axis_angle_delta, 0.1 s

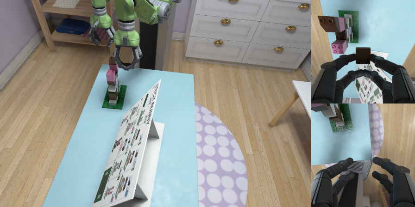R 399 -17 901, 0 -1 -100, 28 -96 1, 42, tips 18 -29 147, 18 29 147, -18 29 146, -18 -28 146. L 553 215 956, 18 9 -98, -42 91 1, 24, tips 19 20 145, 18 -21 146, -18 -4 140, -18 5 141. Base. Camera 1116 582 1498, -61 -25 -75, -45 89 7

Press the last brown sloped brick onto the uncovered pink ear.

right position: 0.0 0.0 0.0; gripper: 4.2; thumb: 0.0 -0.1 0.0; middle: 0.0 0.0 0.0; ring: 0.0 0.0 0.0
left position: 2.3 -4.3 0.4; rotation: -0.17 -0.69 -0.70 0.6; gripper: 1.0; thumb: 0.0 -3.3 -1.8; index: 0.0 4.7 -2.9; middle: 0.0 2.7 -1.9; ring: 0.0 -2.8 -1.9
base: 0.0 0.0 0.0
